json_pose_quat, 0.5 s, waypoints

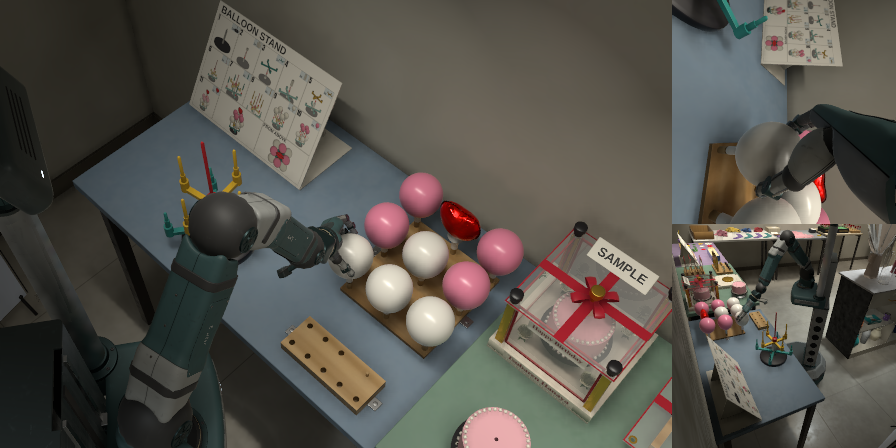R 453 395 154, 49 -9 -87, 17 98 0, 85, tips 15 -1 125, 21 100 126, 4 98 125. Base. Camera 243 -533 1597, 11 57 -82, 98 -18 1
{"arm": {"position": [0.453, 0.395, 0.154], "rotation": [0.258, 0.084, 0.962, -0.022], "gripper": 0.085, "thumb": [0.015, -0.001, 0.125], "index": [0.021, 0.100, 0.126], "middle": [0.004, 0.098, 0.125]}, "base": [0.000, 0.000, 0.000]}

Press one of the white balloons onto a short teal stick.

{"arm": {"position": [0.429, 0.396, 0.223], "rotation": [0.253, 0.083, 0.964, -0.021], "gripper": 0.068, "thumb": [0.016, 0.011, 0.126], "index": [0.021, 0.093, 0.127], "middle": [0.004, 0.093, 0.126]}}
